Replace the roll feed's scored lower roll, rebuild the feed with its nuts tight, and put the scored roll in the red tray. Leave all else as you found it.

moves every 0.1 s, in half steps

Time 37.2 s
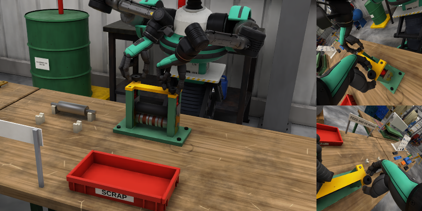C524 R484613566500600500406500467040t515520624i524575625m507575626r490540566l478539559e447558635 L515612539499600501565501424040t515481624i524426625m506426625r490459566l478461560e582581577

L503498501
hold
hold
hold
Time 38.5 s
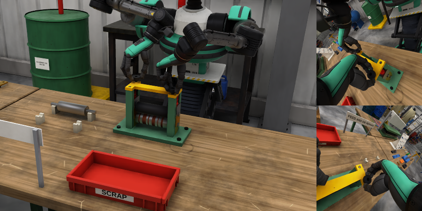C524 R484613566500600500405500468023t515527624i524565625m506565625r490540564l479539558e448558635 L516612539500600500564500423023t515474624i524435625m506436625r490460564l479461558e581581577

Rm500490496r500500497 Lt502482495r500500497l501499497
Rr500500497l501500498 Lt502482495i499510497m500509497r500500497l501500498
Rr500500497l500500498 Ll500500498
Rm499491497r500500497l500500498 Lr500500497l500500498
R501496502500498500500 L501496502500496500500l500500498
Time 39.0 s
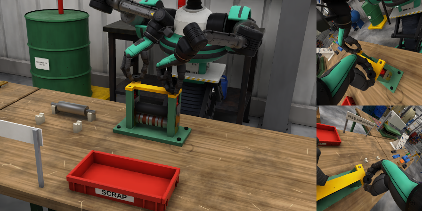C524 R484613566500600500405500468023t514527624i523565625m506565625r490540560l479540554e448558635 L516612539500600500564500423022t515474624i524436625m507437625r490460560l479460555e581581577

R501494502500492500500r500501497l500501498 L501494502500490500500t502481495r500499497l500499498
R501494502500466500500e482490521 L500494500500464500500
R501494502500428500500 L500496500498426501500
R501494502498400501500r500501498l500501498 L501496502498400501500m499508497r500499498l500499498e623510499
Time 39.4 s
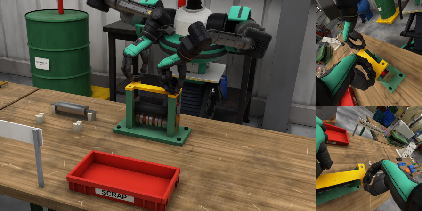C524 R484613566500600501417501444023t515527624i523566625m506565625r490541558l479541552e443557639 L516612538501600500583499444022t515473624i525436625m507437625r490459558l479459553e592583576

R501494502498390501500 L502496503498390501500
R501492502497390499500 L502496503500390500500
R501492502497392499500t501517495r499502499e446536564 L499496503500392500500t504482494r499498499e567474516
R499492503497396499500e460532552 L499496503498396501500
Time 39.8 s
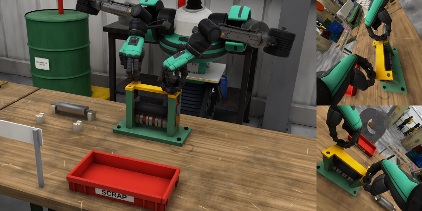C524 R484613566500600501483501401023t515528624i523566625m506565626r490542556l478542551e429564653 L516612538501600501598499521022t513474624i525436625m506437625r490458556l478459551e612581579

R499492503497400499500 L500496504498400501500
R499494503498402501500 L499496503497400499500
R498502501500402500500 L499496503499400498500
R498502501500400500500t500517495e502552473 L497494502499400498500t506482495i497510497e452466495
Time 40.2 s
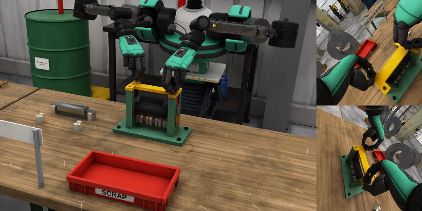C524 R485612566499600500554501416023t515528624i523566625m506564625r490543556l478542551e425572657 L516612538500600501559500581022t513473624i525436625m506436625r490457556l478459551e613574580

R498502501500396500500 L497494502499396498500
R499502503500392500500 L498494501498392497500e413470494
R498500501500388500500 L498494501498388497500
R499500503500386500500 L497494502498386497500e391480504
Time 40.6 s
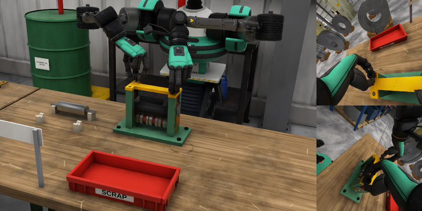C524 R484612566500600500598500479022t514528624i523565625m506565625r490543556l478542551e431579645 L516612539499600501484499599022t515473624i523436625m506437625r490457556l478459551e597568578

R501502502500414500500 L497492502498414497500e413476509
R501498502500460500500 L496490500498460497500e453476511
L497490499499488498500e483486506
Rt500511497i500493499m501494498 Le492494503
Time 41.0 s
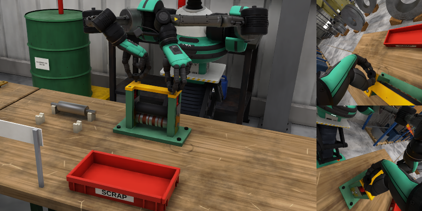C524 R485612566501600500598499518022t514528624i523565625m506565625r490543556l478542551e438580636 L516611539499600500448500585022t517473624i523435625m506438625r490457556l478459551e586565580

Lt501482495i499511497m500507498
Rt500512497m500494498 L500500500
hold
Lt499482495m500506497
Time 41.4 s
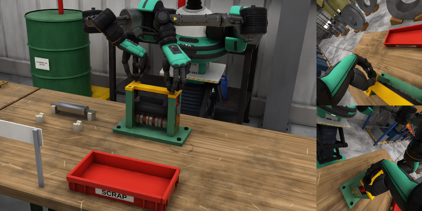C524 R484612566500600500598500517023t513527624i524565626m506565626r490543556l478542551e438580636 L515611539500600500447500585022t517473624i524435625m506438625r490457556l478459551e585564580

hold
hold
R500494500 L500496500
R500490500 L500490500
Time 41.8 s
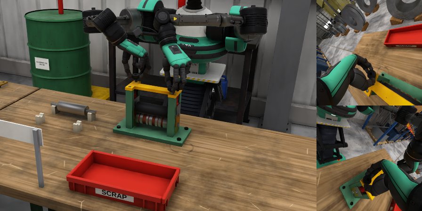C524 R484611566500600500598500517023t513527624i524565626m506565626r490543556l478542551e438580636 L516611539500600500447500585022t515473624i524436625m506437625r490457556l478459551e585564580

R500488500 L501488502
R501488502 L501488502
R501488502 L501488502
R502490499t502513497i498493498 L500488500
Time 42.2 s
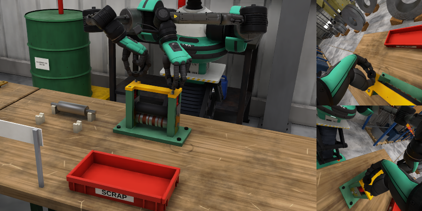C524 R484609566500600500599500517023t513527624i524565626m506565626r490543556l478542551e438579636 L516608539500600500447500585022t515473624i524436625m506437625r490457556l478459551e585564580

R502494499t503515496i498492497m500493497 L500492500
Rt503517495i498491497m500492497
Rt503518495
Rt502518495
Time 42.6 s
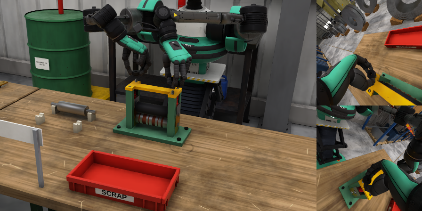C524 R485608566500600500598500517023t514527624i524565625m506564625r490543556l478542551e438579636 L516607539500600500447500585022t515473624i524436625m506437625r490457556l478459551e585563580

hold
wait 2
R502492506500510500500 L504492509500512500500
R503486512500524500500 L507486519500526500500
R507484519500540500500 L512486530500542500500
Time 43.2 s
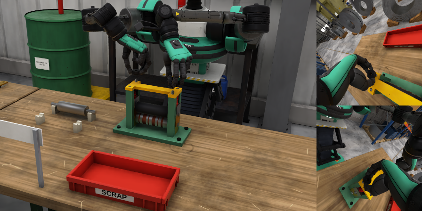C524 R485607567500600500600500509023t514527624i524565625m506564625r490543556l478542551e436579638 L516606540500600500455500590022t515473624i524436625m506437625r490457556l478459551e588563580

R509488525500552500500e456492557 L515490538502554499500e567492500
R511492528499560498500e456488564 L517490541503560501500e574496504
R511494528499562498500e460488564 L517492544501562502500e577504505
R512496530502560499500e468488561 L518496550501562502500e576512508
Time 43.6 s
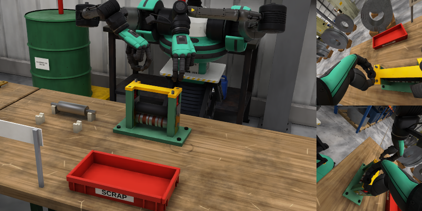C524 R487606573500600500595500467023t514527624i524565625m506564625r490543556l478542551e427577651 L519605549500600500497500600022t515473624i524436625m506437625r490457556l478459551e604562581

R514500536502560499500 L522500557500562500500e576516511
R520510549500562500500 L531510578501560502500e583516518
R525526560500558500500 L536528593503556501500
R523560554499546498500 L531556582503544501500
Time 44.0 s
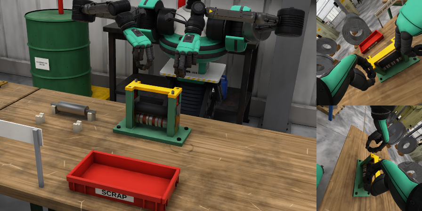C524 R490609583499600500571500430023t514527624i524565625m506564625r490543556l478542551e421574664 L525607565500600500540500592022t515473624i524436625m506437625r490457556l478459551e621566584

R515596538502530499500 L521590558502528499500t500482495m501506498
R506616517502516499500 L508614528502514499500
R499622503e495534503 L503622508e504544495
R499622498 L501622502
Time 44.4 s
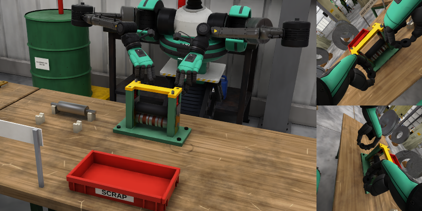C524 R492632588500600500560500420023t514527624i524565625m506564625r490543556l478542551e419581669 L528630573501600500552500585022t513473624i524436625m507436625r490457556l478459551e626576584

R500616500 L501616502
R499600503 L502602503
R499578503 L501580502
R500554500 L500554500t503482495m499508497e495520496
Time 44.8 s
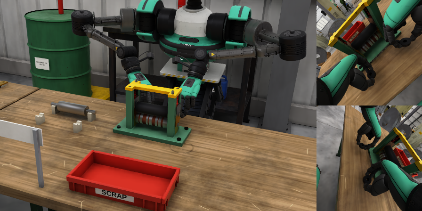C524 R492653588500600500560500420023t514527624i524565625m506564625r490543556l478542551e419589667 L528652573501600500552499585022t513473624i524436625m507436625r490457556l478459551e624586583

R500534500 L500534500e493510497
R501516502 L500516500e499504498
L501506502
hold
